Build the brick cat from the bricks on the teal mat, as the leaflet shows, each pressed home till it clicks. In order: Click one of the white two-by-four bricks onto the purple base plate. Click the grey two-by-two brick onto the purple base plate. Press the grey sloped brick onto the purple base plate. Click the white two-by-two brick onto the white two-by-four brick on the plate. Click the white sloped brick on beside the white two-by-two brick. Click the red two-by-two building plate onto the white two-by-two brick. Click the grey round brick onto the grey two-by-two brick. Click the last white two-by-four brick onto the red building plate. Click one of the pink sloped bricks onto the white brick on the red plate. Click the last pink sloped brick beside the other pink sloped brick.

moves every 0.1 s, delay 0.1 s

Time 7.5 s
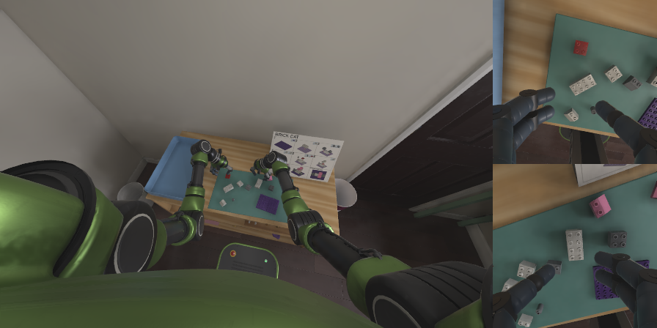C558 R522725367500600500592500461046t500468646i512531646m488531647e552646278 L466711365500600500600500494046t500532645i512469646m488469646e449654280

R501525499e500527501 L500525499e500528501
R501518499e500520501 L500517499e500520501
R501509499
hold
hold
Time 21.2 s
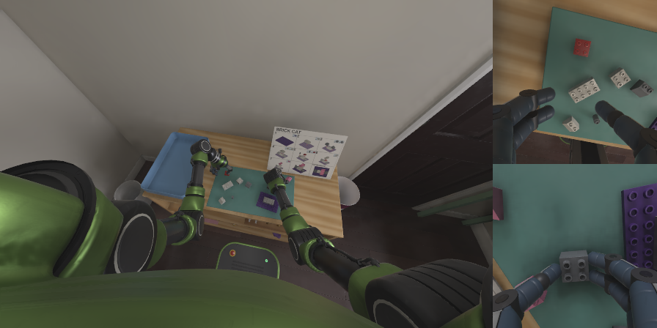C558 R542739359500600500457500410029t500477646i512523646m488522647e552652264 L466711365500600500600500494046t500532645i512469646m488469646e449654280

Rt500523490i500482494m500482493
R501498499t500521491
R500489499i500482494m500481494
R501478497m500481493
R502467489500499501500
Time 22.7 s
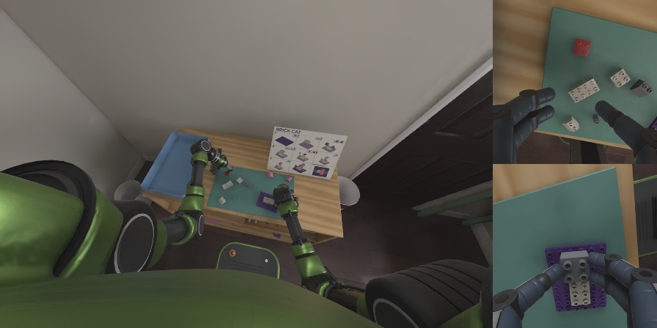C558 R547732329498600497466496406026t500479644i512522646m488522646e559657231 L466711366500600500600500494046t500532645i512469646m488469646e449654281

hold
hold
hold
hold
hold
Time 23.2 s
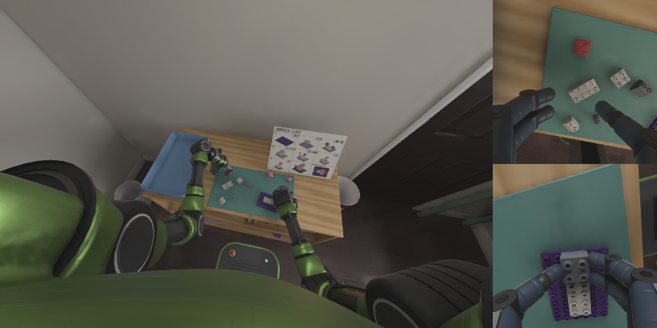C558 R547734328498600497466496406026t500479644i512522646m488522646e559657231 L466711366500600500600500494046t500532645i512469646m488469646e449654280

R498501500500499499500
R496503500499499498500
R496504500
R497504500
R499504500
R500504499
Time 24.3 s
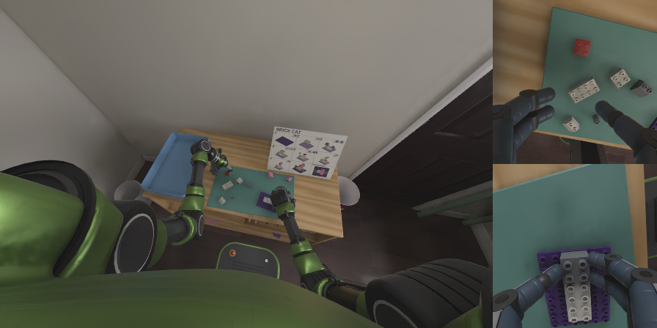C558 R546737329500600496466496406026t500479644i512522646m488522646e559657233 L466711366500600500600500494046t500532645i512469646m488469646e449654280

R500507499t500519493i500481494
R500508499
R501509499
R501508499497500501500
R501507500495500502500
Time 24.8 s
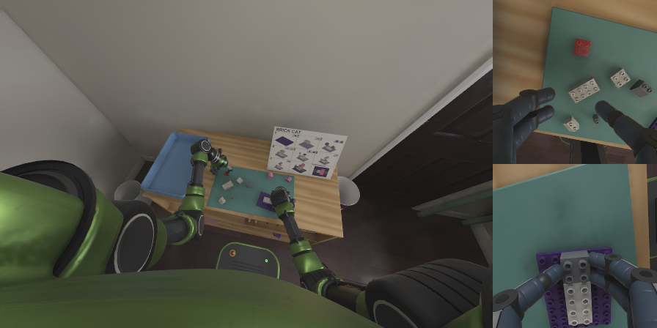C558 R546738329500600496466496406025t500480644i512522646m488522646e559657234 L466711366500600500600500494046t500532645i512469646m488469646e449654281

Rt500520492i500482494m500482494
hold
hold
hold
R500504497502500499500t500514495i500485496m500485496 L504496499500511500500
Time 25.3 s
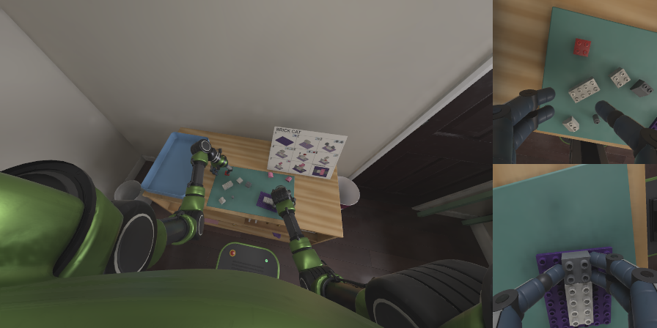C558 R546738330499600492467492406025t500481643i512524646m488523646e558657237 L466711366500600500600500494046t500532645i512469646m488469646e450654281

R499501497504500498500t500505499i500495499m500495499 L509493498500523501500t500495499i500504500m500504500
R499499497t500499500i500501500m500501500 L514493498502538501500t500498500i500502500m500502500
R500498497503500499500t500498500i500502500m500502500 L519495497505549501500t500493498i500505499m500505499
R500497498t500498500i500503500m500503500 L520497495515555501500t500500501i500500501m500500501
R500495498t500497500i500504500m500504500 L521498493524557501500t500501501i500499501m500499501
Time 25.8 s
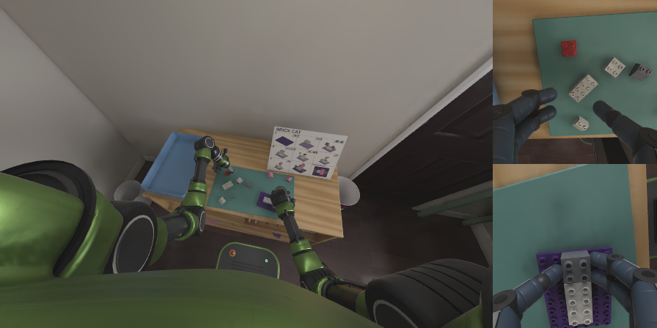C558 R546738329500600495466495406030t500478644i512525646m488525646e558657234 L469709365499600502592501461040t500529645i512472646m488472646e451652285

R500486498i500503500m500503500 L521499492529557503500
R500474498t500497500 L522500492528558506500
R501455499t500496501 L523500493525559511500
R505441500500501500500t500496501m500501500 L523501495521559515500
R521437502500504500500t500496501 L523501496516558518500
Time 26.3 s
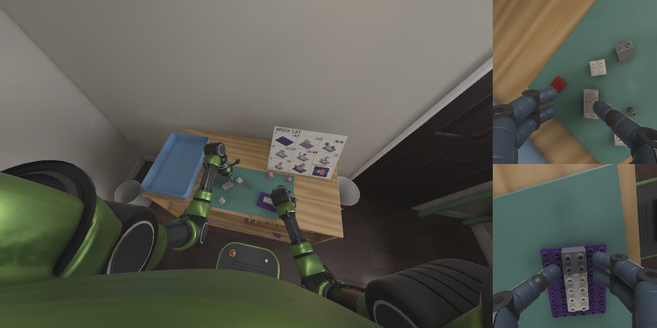C558 R546731329500600496466497406037t500474644i512528646m488528646e559657232 L478709364508594534536529412042t500530646i512471647m488471647e453655276

R541442503500509500500t500497501 L523502496512558521500
R560457505500513500500 L523501496507557522500
R573471506501516500500 L524501496503558524500
R581482507501517500500 L524501497498558525500
R585489507501518499500 L523502497493558525500
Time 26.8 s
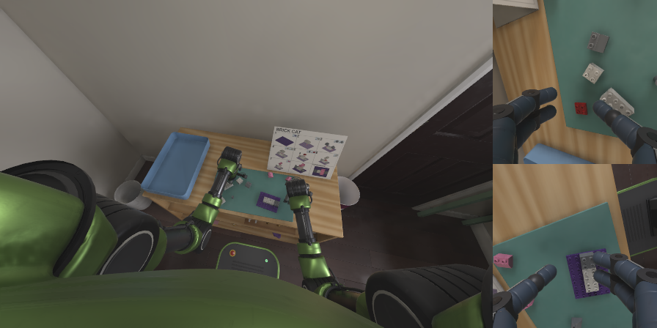C558 R565709331499600497453497412042t500470645i512529646m488529646e558657231 L488710363514591540446541426042t500530646i512471647m488471647e458655275

R587493507501519499500 L523503498486558524500
R587496507501519498500 L523504499479559524500
R587498507501519498500 L523505499478559521500
R584500507502518498500 L522508498481559517500
R572506506502516498500 L521513497488559511500
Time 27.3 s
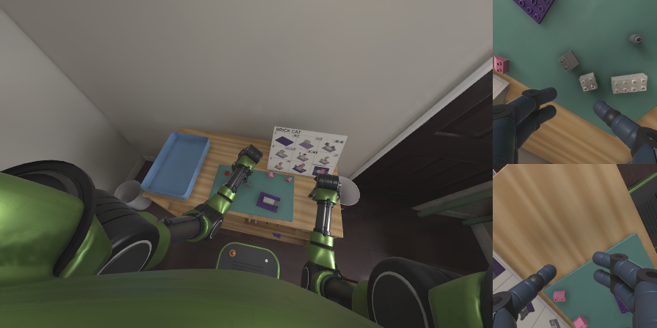C558 R599707334499600499432498427042t500470645i512529646m488529646e560657242 L497712362505599510401506488042t500530646i512471647m488471647e468650286

R556511504501512498500 L520520496494557506500
R535511502 L516534496498549503500
R517506501500504499500 L512546496500538501500
R506503500 L507550497500524500500
L503545498
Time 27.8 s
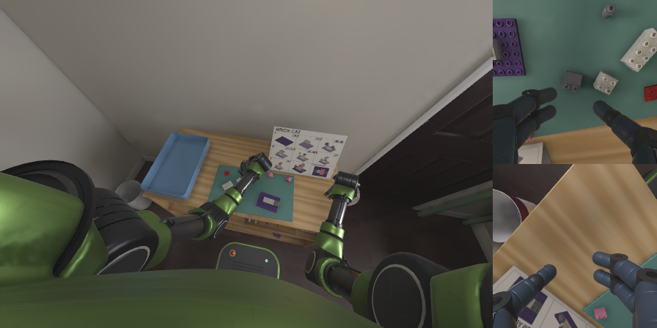C558 R617710336500600500423499436042t500470645i512529646m488529646e564656248 L504722361499600500414499550042t500530646i512471647m488471647e469651284

R500500500 L501530499
L500516499
hold
hold
hold
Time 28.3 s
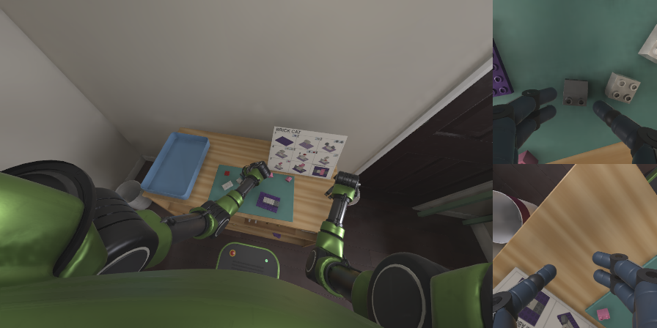C558 R618710336500600500423500437042t500470645i512529646m488529646e564656248 L505734361499600500420499559042t500530646i512471647m488471647e471650285

hold
hold
hold
R498499500 L498499500
hold
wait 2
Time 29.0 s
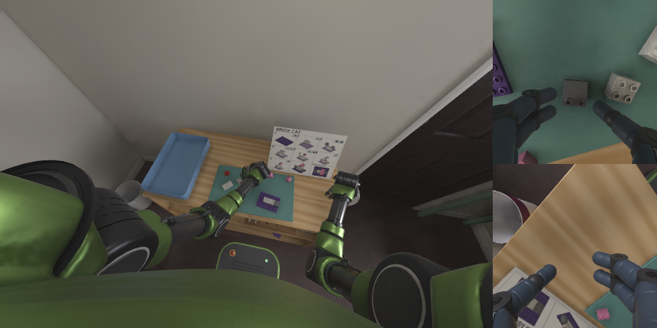C558 R617710336500600500423500437042t500470645i512529646m488529646e564656248 L505734361499600500419500559042t500530646i512471647m488471647e470650285

hold
L500503500
L501507500500500499500
L501510500
L500511500
L500509499
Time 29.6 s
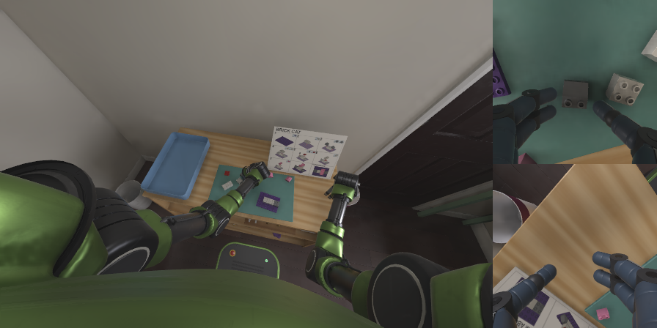C558 R617710336500600500423500437042t500470645i512529646m488529646e564656248 L505736361500600500419500559042t500530646i512471647m488471647e471649286

L500506499
L500503499
hold
hold
L499500499
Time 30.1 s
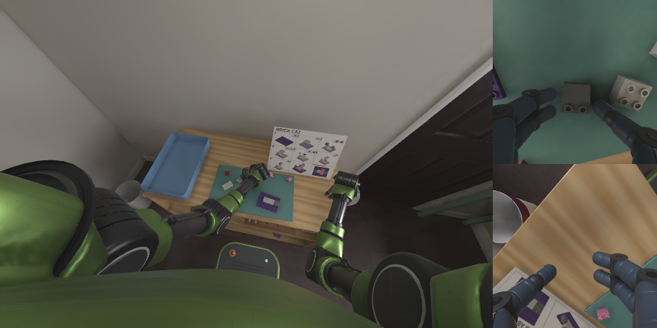C558 R617710336500600500423500437042t500470645i512529646m488529646e564656248 L505739361500600500419500559042t500530646i512471647m488471647e472649287

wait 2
Lt500495500i500506500m500506500
hold
Lt500495500i500506500m500506500
Lt500495500i500506500m500506500
Lt500495500i500506500m500506500
Lt500499500i500501500m500503500
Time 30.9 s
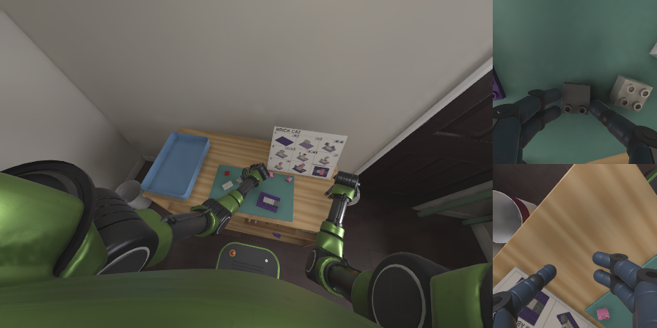C558 R617710336500600500423500437042t500470645i512529646m488529646e564656248 L505739361500600500419500559029t500524646i512478647m488478647e472649287

Lt500496498i500504498m500503498
Lt500492497i500506497m500506497
Lt500489496i500508497m500508497
hold
L499493500
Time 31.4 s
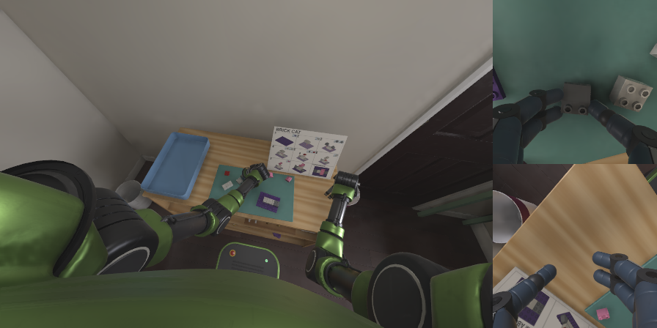C558 R617710336500600500423500437042t500470645i512529646m488529646e564656248 L505739361500600500419500559027t500523645i512479646m488479646e472649287

L499483499i500508498
L501472496500505500500
L506464490500514500500
L513466480500528500500
L521476469501543501500
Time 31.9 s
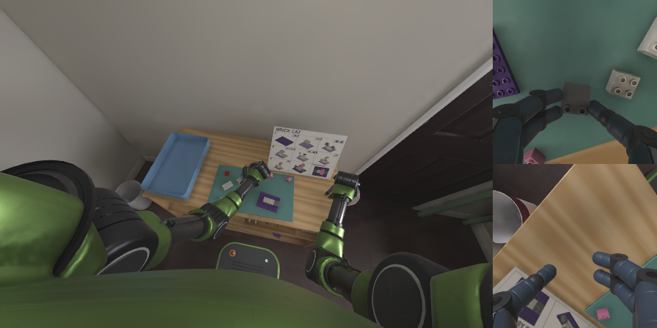C558 R617710336500600500423500437042t500470645i512529646m488529646e564656248 L507729359500600500428500569027t500523645i512479646m488479646e468652280

L527488461501555501500
L530495458501561501500
L530498457501563500500
L529498459502561500500
L524503465502552499500
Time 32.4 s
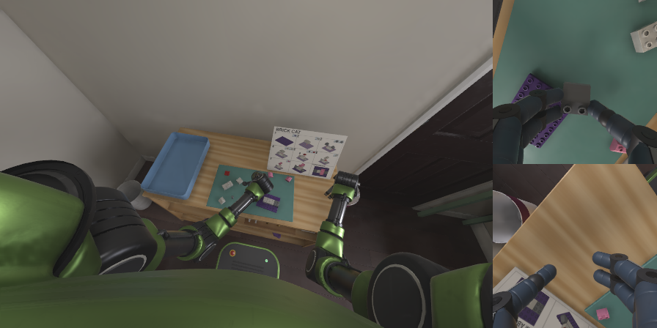C558 R617710336500600500423500437042t500470645i512529646m488529646e564656248 L517726345499600500491499600027t500523645i512479646m488479646e460655268

L518511474502538499500
L511519484501524499500
L505523492
L502520496
hold
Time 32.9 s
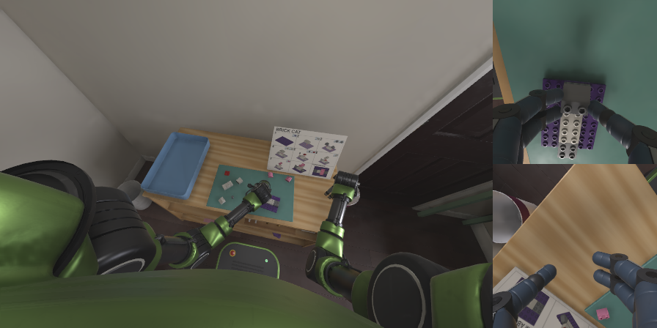C558 R617710336500600500423500437042t500470645i512529646m488529646e564656248 L523733337499600503534498594027t500522645i512479646m488479646e455656262

hold
L499502499500500499500
hold
hold
L502501498500499499500
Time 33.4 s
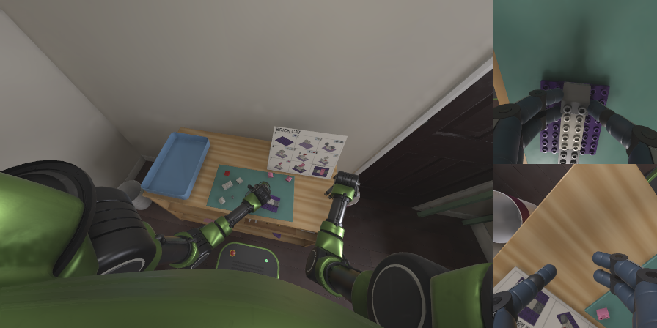C558 R617710336500600500423500437042t500470645i512529646m488529646e564656248 L523734336500600502534498594027t500522645i512479646m488479646e455656262

L504503497501499498500
L504504497
L502504498501499499500
L501504498
L500504499
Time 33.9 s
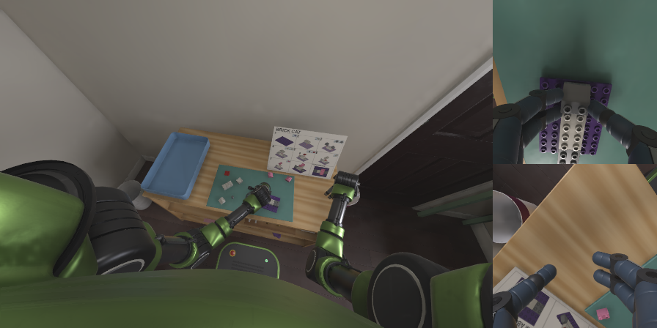C558 R617710336500600500423500437042t500470645i512529646m488529646e564656248 L525736336502600503533496594027t500522645i512479647m488479646e456656262

L500504499
L499504500
L499503500
L499503499
hold
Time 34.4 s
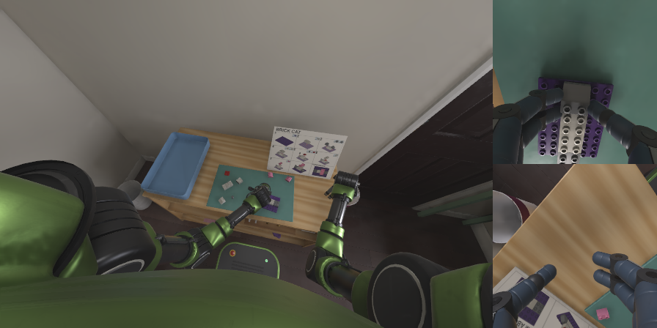C558 R617710336500600500423500437042t500470645i512529646m488529646e564656248 L525737336502600503533496594026t500522645i512479646m488479646e456656263

hold
hold
Lt500486495i500513496m500513496
L499503500499500500500t500479492i500519494m500518494
L499504500498500500500i500519493
L499505500496500500500t500479492m500519493
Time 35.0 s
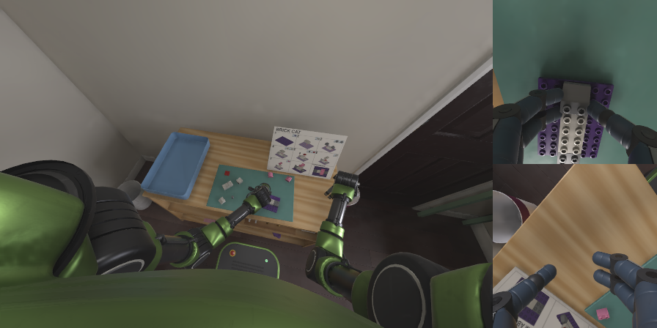C558 R618710336500600500423500437042t500470645i512529646m488529646e564656249 L525737336502600503533497594025t500521644i512479646m488479646e456656263

L499506501494500500500
L499507501493500499500
L499507501493500499500
L498508502493500499500
L498508501493500499500
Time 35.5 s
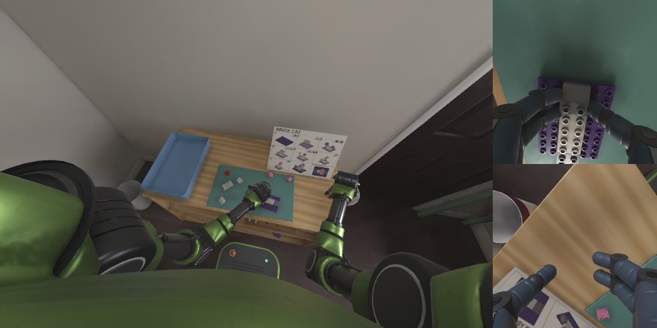C558 R618710337500600500423500437042t500470645i512529646m488529646e565656249 L525738337503600495533504594025t500520644i512478646m488478646e459656266

L498509501493500499500
hold
hold
hold
L498508499
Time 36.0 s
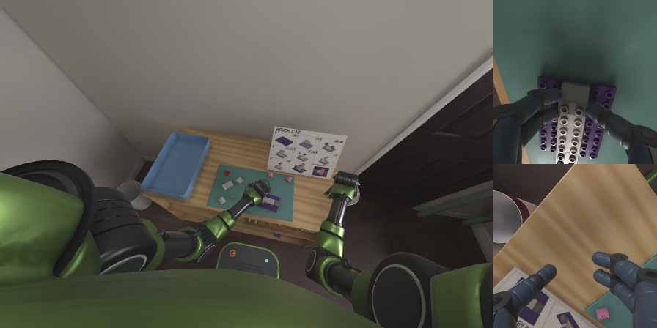C558 R618710337500600500423500437042t500470645i512529646m488529646e565656249 L525738338504599489533509594025t500519643i512477646m488477646e460656268

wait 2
L498505497504500503500
L499502496509500505500t500486495i500516495m500516495
L499500496t500495499i500505499m500505499
L499499497506500502500t500500499i500499500m500499500
L499498498504501501500t500501499i500497500m500497500
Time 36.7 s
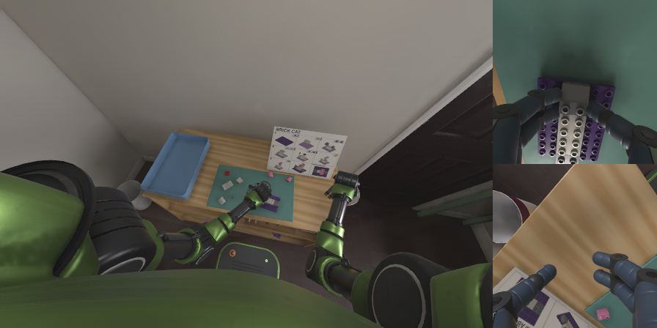C558 R617710336500600500423500437042t500470645i512529646m488529646e564656248 L525738337500600496533504594027t500521644i512477647m488477646e459656266

L498498498504502500500t500502499i500496500m500496500
L499497498t500502500
hold
hold
Lt500502501i500499500
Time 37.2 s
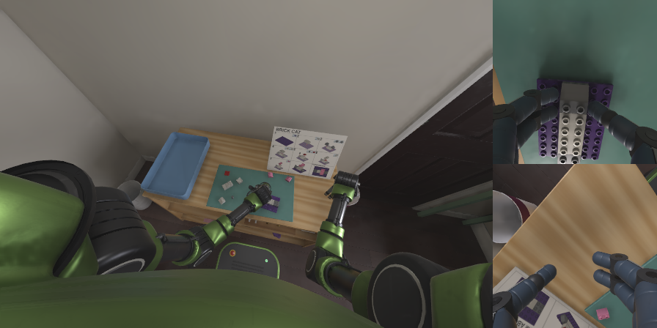C558 R617710336500600500423500437042t500470645i512529646m488529646e564656248 L525737336500600500535500594034t500524643i512473647m488473646e457656264

Lt500503501m500499500
Lt500504502
hold
L498499499t500503501
Lt500496500i500505500m500504500
Lt500496500
Lt500496500i500505500m500504500
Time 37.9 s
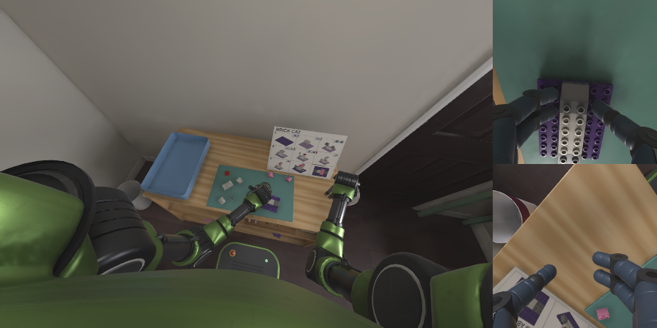C558 R617710336500600500423500437042t500470645i512529646m488529646e564656248 L525737336500600500535500594035t500526645i512474647m488474646e457656264

Lt500496500i500505500m500504500
Lt500496500i500501500m500504500
Lt500501500m500504500
Lt500496499i500504499m500503499
Lt500487495i500512496m500509497
Lt500479492i500518494m500515495
Lt500477490i500519493m500517494
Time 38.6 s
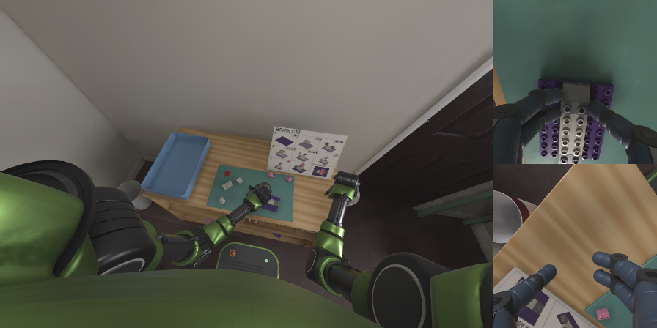C558 R617710336500600500423500437042t500470645i512529646m488529646e564656248 L525737336500600500535500594026t500521644i512478646m488478646e457656264

hold
Lt500479491
L499501499500501499500m500517494
L499503499
L499504500499500498500
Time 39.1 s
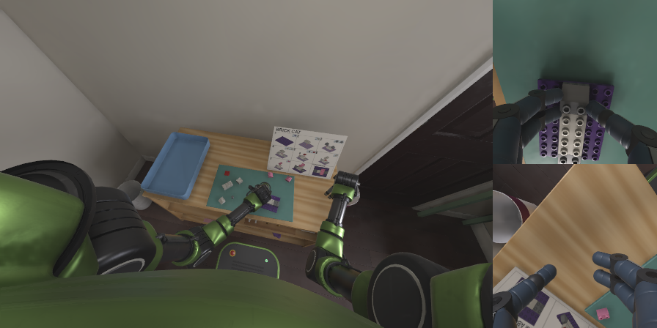C558 R617710336500600500423500437042t500470645i512529646m488529646e564656248 L525737336500600500535500594025t500521644i512478646m488479646e457656264

L499504500498500498500
L499505500497500498500
L499506501495500498500
L499507501494500499500
L498508501493500499500
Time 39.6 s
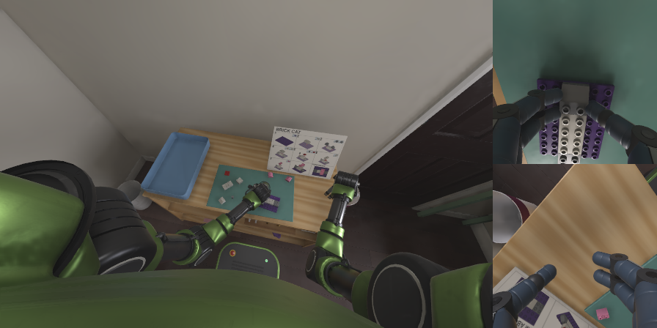C558 R618710337500600500423500437042t500470645i512529646m488529646e564656249 L525738337503600496535503594025t500520644i512478646m488478646e458656265

L498508501494500499500
Lt500482493i500521493m500519493
Lt500481493i500520494m500518494
hold
hold
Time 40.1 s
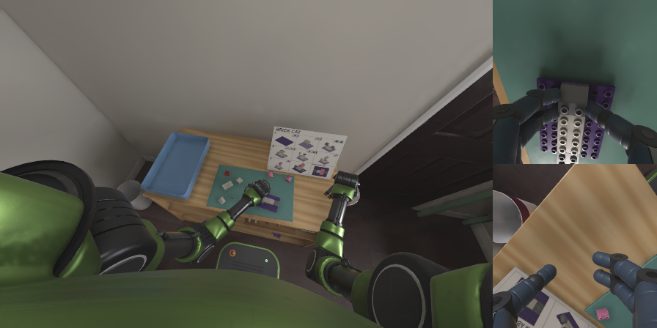C558 R618710337500600500423500437042t500470645i512529646m488529646e564656249 L525738338504599490535508593025t500519643i512476646m488477646e459656267

L498506497505500502500
L499505496510500504500
L499507495510500504500
L499510496507500503500
L500511497504500506500
L501510497502500509500
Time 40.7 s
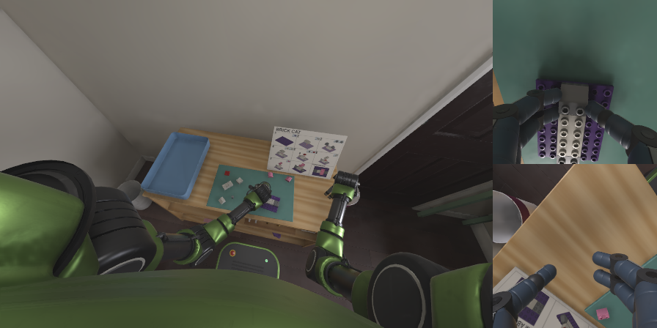C558 R618710337500600500423500437042t500470645i512529646m488529646e565656249 L525738337500600499535501594025t500519643i512477646m488477645e458656265

L501510498501500509500
hold
hold
hold
hold
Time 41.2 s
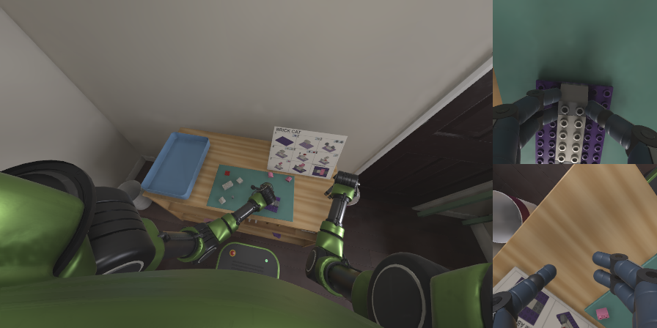C558 R618710337500600500423500437042t500470645i512529646m488529646e565656249 L526738337491600501535502594025t500519643i512477646m488477645e462656267

L498504498499500495500
L497500498499500491500t500485495i500515496m500514497
L497497498499500491500t500495498i500505499m500505499
L497497498t500501500i500499500m500499500
L498497498t500502500i500498500m500498500
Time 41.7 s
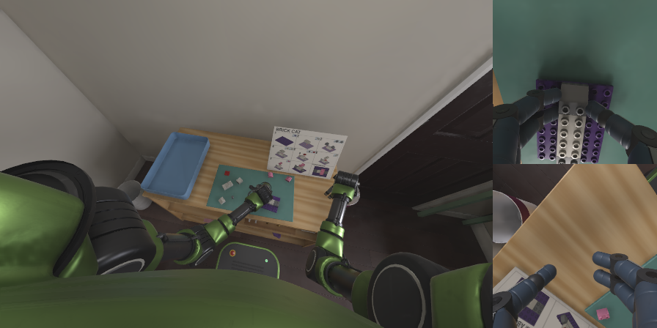C558 R617710336500600500423500437042t500470645i512529646m488529646e564656248 L525738336499600500535501594027t500521644i512477646m488477646e459656265

Lt500502500i500497500m500497500
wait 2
Li500499500m500501500
hold
Lt500502500m500501500
Lt500504501i500499500m500499500
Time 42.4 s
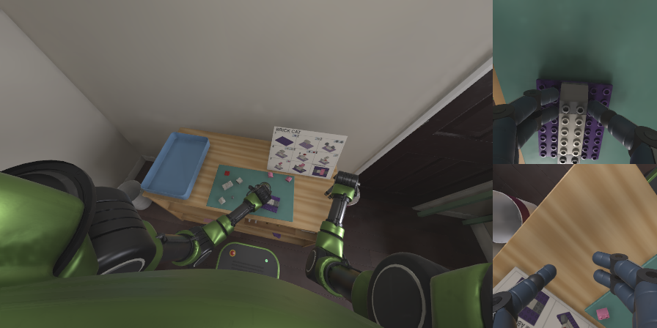C558 R617710336500600500423500437042t500470645i512529646m488529646e564656248 L525737336500600500535500594033t500524644i512473646m488475646e457656264

Lt500505501
L500499498t500504501m500498501
Lt500497501i500504500m500503501
Lt500497501
Lt500496500i500504500m500505500
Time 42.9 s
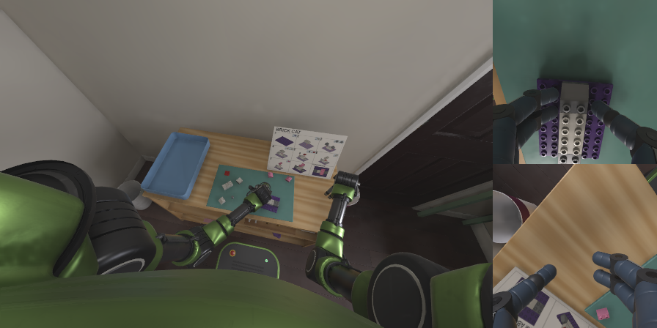C558 R617710336500600500423500437042t500470645i512529646m488529646e564656248 L525737336500600500535500594035t500526645i512474646m488474647e457656264

L499499499t500495500i500504500m500505500
Li500504500m500505500
Lt500501500i500505500m500500499
Lt500492498i500506499m500507498
Lt500483493i500512496m500513495
Lt500476490i500516494m500518494
hold
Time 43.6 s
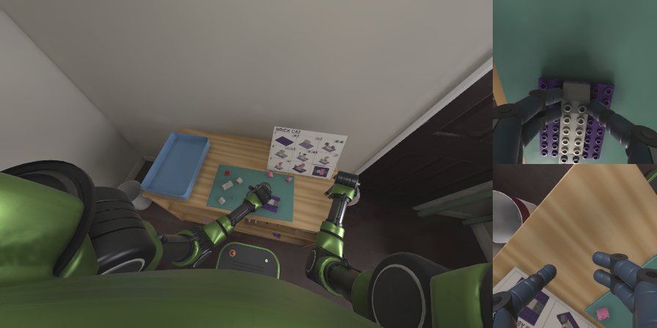C558 R617710336500600500423500437042t500470645i512529646m488529646e564656248 L525737336500600500535500594026t500521645i512479647m488479646e457656264

Lt500478491i500518494m500519494
L499500499i500518493
L499501499
L499503499500500499500
L499503499499500498500
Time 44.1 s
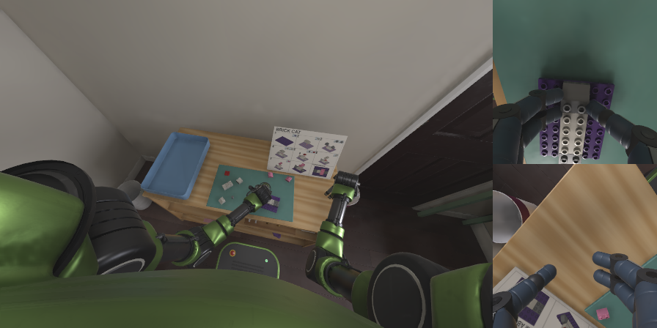C558 R617710336500600500423500437042t500470645i512529646m488529646e564656248 L525737336500600500535500594025t500521644i512479646m488479646e457656264

L499504500498500498500
L499505500497500498500
L499506501495500498500
L499507501494500499500
L498508501493500499500
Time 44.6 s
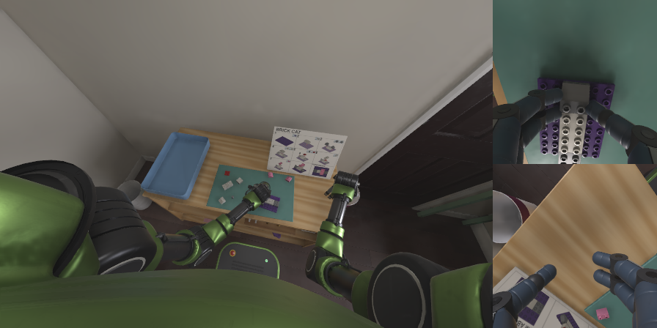C558 R618710337500600500423500437042t500470645i512529646m488529646e564656249 L525737337503600496535503594025t500520644i512478646m488479646e458656265

L498508501494500499500
L498508500t500481493i500520493m500520493
Lt500480492i500519494m500520493
hold
hold
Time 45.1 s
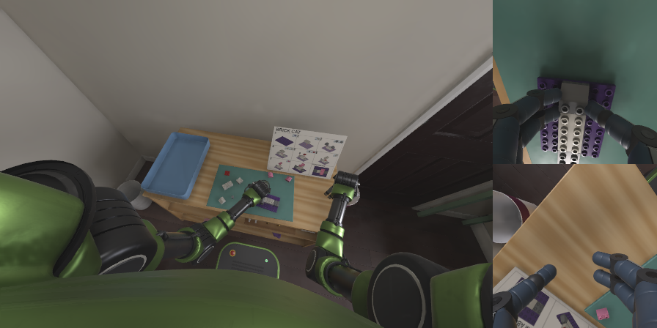C558 R618710337500600500423500437042t500470645i512529646m488529646e564656249 L525738337504599490535508593025t500519643i512477646m488477647e459656267

L498504497505500503500t500485495i500515496m500515495
L499502495510500504500t500495499i500505499m500506499
L499500495510500504500t500501500i500499500m500499500
L499499496t500502500i500498500m500498500
L499497497t500502500i500497500m500496500
L499494498t500503500i500496500m500496500
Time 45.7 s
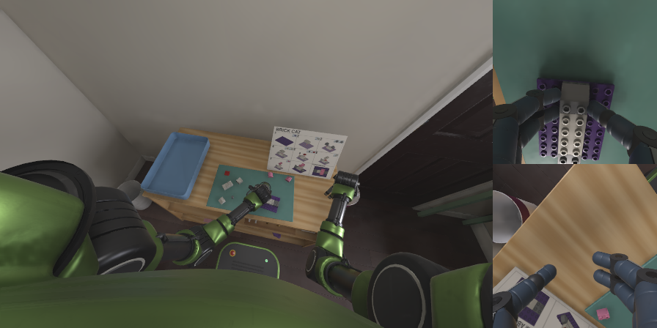C558 R617710336500600500423500437042t500470645i512529646m488529646e564656248 L525738336500600499535501594030t500523644i512475646m488476647e457656264

L499486499501499500500
L499479499500495500500m500497500
L497481501498480500500t500503501
L494488502496463501500t500504501
L491495503494449500500t500504501i500499500
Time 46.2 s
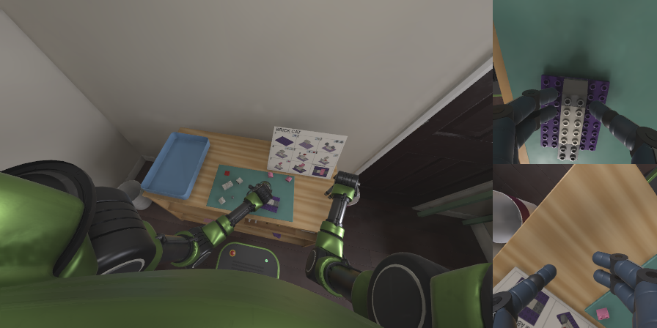C558 R617710336500600500423500437042t500470645i512529646m488529646e564656248 L524732336500600499524501597038t500526644i512472646m488471647e458656264

L490498504494441500500
L489499504494438499500
L489499505494437498500
L489499504495439498500
L490499503495443497500
